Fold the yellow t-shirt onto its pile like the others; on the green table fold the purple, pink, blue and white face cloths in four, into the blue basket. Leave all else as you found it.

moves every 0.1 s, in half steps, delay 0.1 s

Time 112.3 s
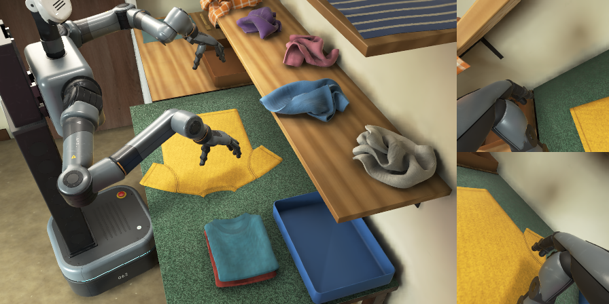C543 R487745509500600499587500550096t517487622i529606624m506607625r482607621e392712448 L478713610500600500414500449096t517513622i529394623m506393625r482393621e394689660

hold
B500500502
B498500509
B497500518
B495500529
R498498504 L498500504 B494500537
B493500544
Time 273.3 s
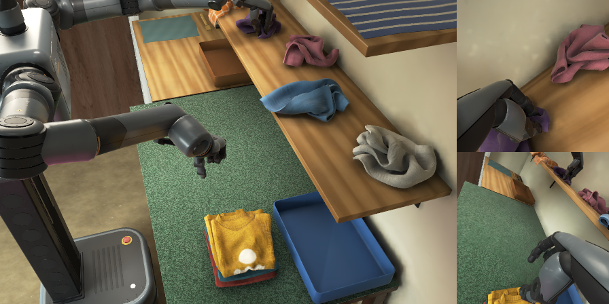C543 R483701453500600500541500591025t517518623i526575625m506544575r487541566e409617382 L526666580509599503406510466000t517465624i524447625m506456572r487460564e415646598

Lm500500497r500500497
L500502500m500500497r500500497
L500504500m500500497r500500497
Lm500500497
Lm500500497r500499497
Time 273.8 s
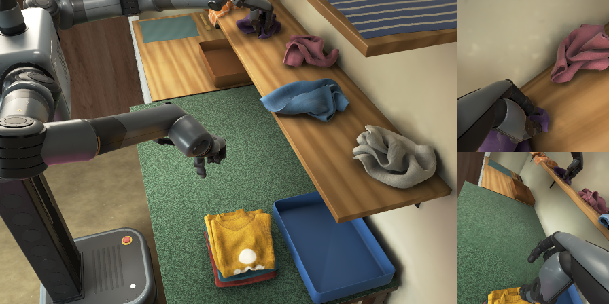C543 R483701453500600500541500591025t517518623i526575625m506544575r487541566e409617382 L526666580510599503406510466000t517464624i524447625m506456568r487460560e415646598

Lm500500497
hold
Lm500499498r500499499
hold
Lr500499499
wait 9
L497498501
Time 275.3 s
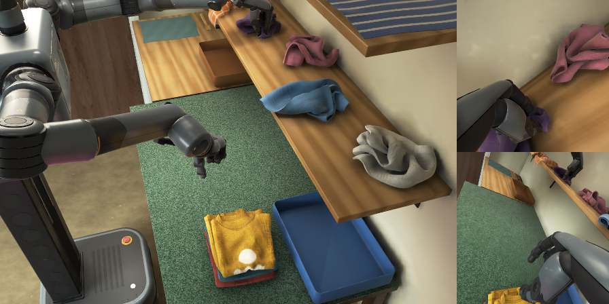C543 R483701453500600500541500591025t517518623i526575625m506544575r487541566e409617382 L526666580510599503407510466000t517464624i524447625m506455563r486457556e415646598

L497492501
L498482499
L496474498
L493470497
L489466495
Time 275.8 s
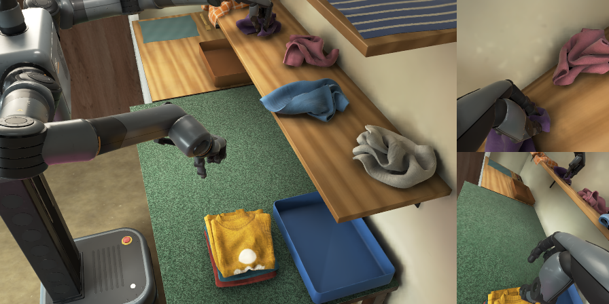C543 R483701453500600500541500591025t517518623i526575625m506544575r487541566e409617382 L525662580509600503406510466000t517464624i524447625m506455563r486457556e415645598

L485462494500502500500e492480510
L480460490500504500500
L471462486500506500500
L463464480500508500500
L457470478500508500500
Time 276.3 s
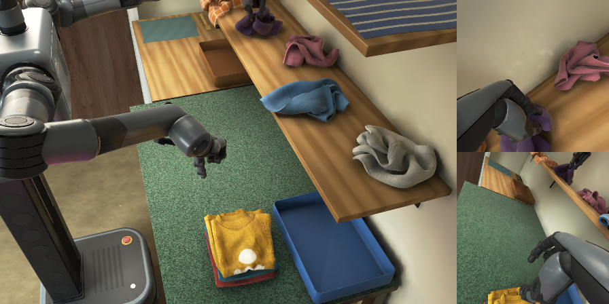C543 R483701453500600500541500591025t517518623i526575625m506544575r487541566e409617382 L519652577510599503405510469000t517464624i524447625m506455563r486457556e414641600

L457474478500506500500
L458478476499506502500
L457480474499506502500
L455482473500506500500
L455486473500508500500
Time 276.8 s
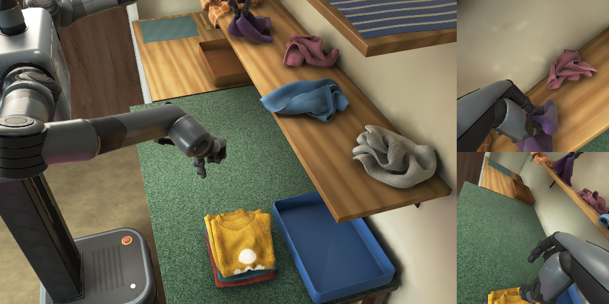C543 R483701453500600500541500591025t517518623i526575625m506544575r487541566e409617382 L507645570510599502404511475000t517464624i524447625m506455563r486457556e409641605

L454488470499508502500
L455492469499508502500
L458496466499508502500e490500509
L460502464501510503500e490496509
L461504463501510503500
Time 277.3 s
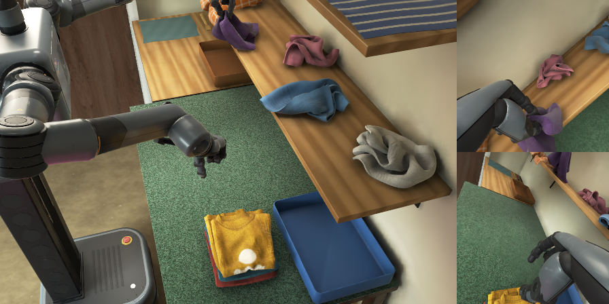C543 R483700453500600500541500591025t517518623i526575625m506544575r487541566e409617382 L495643561510599502402510483000t517464624i524447625m506455563r486457556e406641608

L462506461498510504500
L465508460498510504500
L467508459499510502500
L468510457499510502500
L468512457499510502500
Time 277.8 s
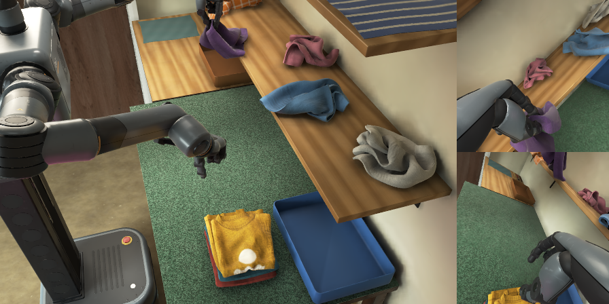C543 R483701453500600500541500591025t517518623i526575625m506544575r487541566e409616382 L485645550509600501401509492000t517464624i524447625m506455563r486457556e404642609

L471514456501508503500
L472514456500508504500
L475516455498510504500
L478520454499512502500
L482524454499512502500
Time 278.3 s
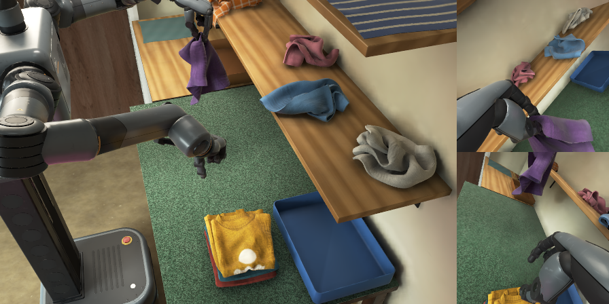C543 R483701453500600500541500591025t517518623i526575625m506544575r487541566e409616382 L478649538506600500400506501000t517464624i524447625m506455563r486457556e407645607

L488526454498512504500
L493532458500510504500
L497538464500508504500
L501542472500508504500
L501542477
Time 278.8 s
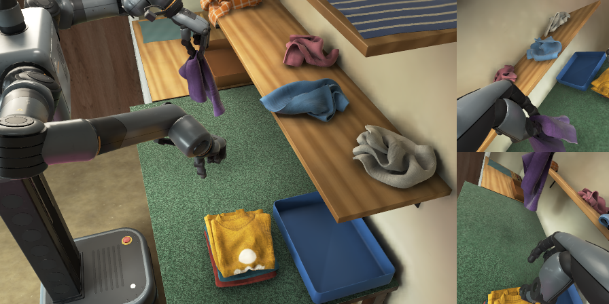C543 R483701453500600500541500591025t517518623i526575625m506544575r487541566e409616382 L475659526503600500401503510000t517464624i524447625m506455563r486457556e410648603

L500536483499504502500
L500532485499506502500
L501528487499504502500
L502524490499502502500
L503518493
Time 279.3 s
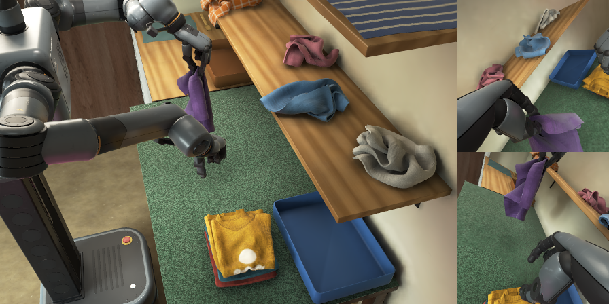C543 R483701453500600500541500591025t517518623i526575625m506544575r487541566e409616382 L476668522500600499401500514000t517464624i524447625m506455563r486457556e411653601

L502512494500502500500
L499506497
L498502499
hold
hold
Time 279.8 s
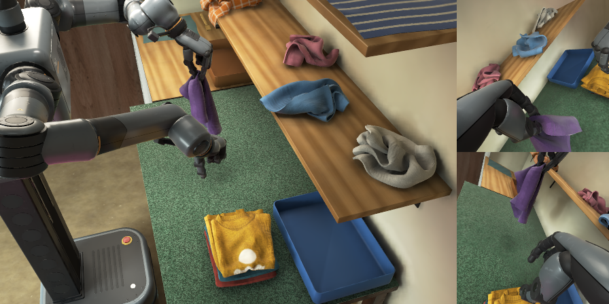C543 R483701453500600500541500591025t517518623i526575625m506544575r487541566e409616382 L476670521500600499401500515000t517464624i524447625m506455563r486457556e411654601

hold
hold
hold
hold
hold
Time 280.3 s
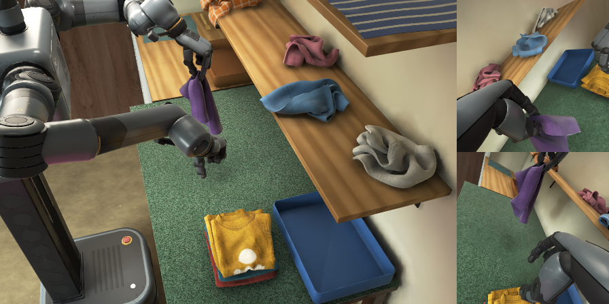C543 R483701453500600500541500591025t517518623i526575625m506544575r487541566e409616382 L476670521500600499401500515000t517464624i524447625m506455563r486457556e411654601

L500500500502500501500
hold
hold
hold
hold
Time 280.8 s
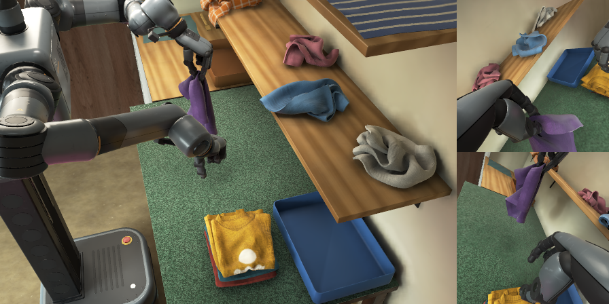C543 R483701453500600500541500591025t517518623i526575625m506544575r487541566e409616382 L476670521500600500401500515000t517464624i524447625m506455563r486457556e411654600

hold
hold
hold
hold
hold
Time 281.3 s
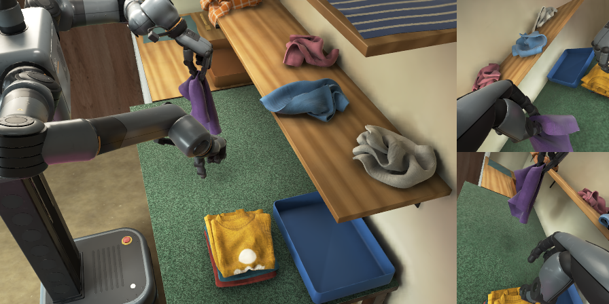C543 R483701453500600500541500591025t517518623i526575625m506544575r487541566e409616382 L476670521500600500401500515000t517464624i524447625m506455563r486457556e411654600

hold
hold
hold
hold
hold
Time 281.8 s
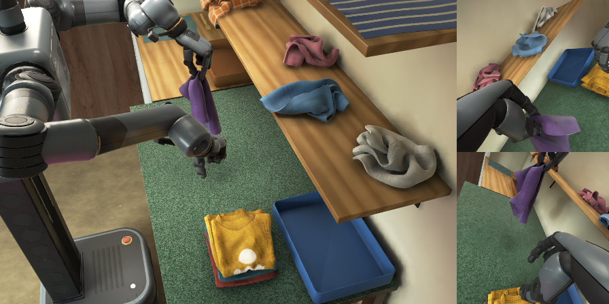C543 R483701453500600500541500591025t517518623i526575625m506544575r487541566e409616382 L476670521500600500401500515000t517464624i524447625m506455563r486457556e411654600

hold
hold
hold
hold
hold
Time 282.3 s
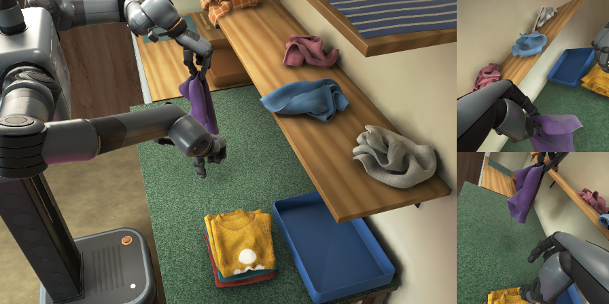C543 R483701453500600500541500591025t517518623i526575625m506544575r487541566e409616382 L476670521500600500401500515000t517464624i524447625m506455563r486457556e411654600

hold
hold
hold
hold
hold
